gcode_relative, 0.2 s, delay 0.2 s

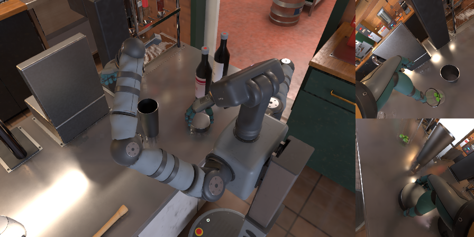R 323 -136 949, -6 6 -100, 71 71 0, 87, tips 16 -2 125, 21 99 126, 4 101 125, -13 96 122, -27 96 107. L 453 128 1278, 0 0 -100, -100 0 0, 96, tips 15 12 123, 21 -106 124, 4 -106 125, -13 -107 122, -28 -104 102. Camera -137 511 1888, 44 -48 -76, -76 -65 -3

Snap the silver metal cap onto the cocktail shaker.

T1 G91 G1 X2.0 Y3.1 Z23.1 A0.1 B0.3 C0.0 S72.1
